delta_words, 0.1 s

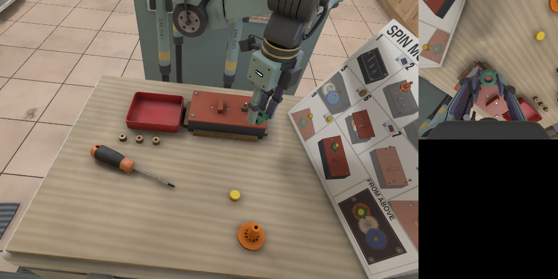R 138 393 404, 0 100 1, -76 0 -65, 34. Base. Camera 516, 5 78 63, 100 -7 0

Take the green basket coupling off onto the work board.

R right 13 down 12 near 52 tipnear 1 close 6
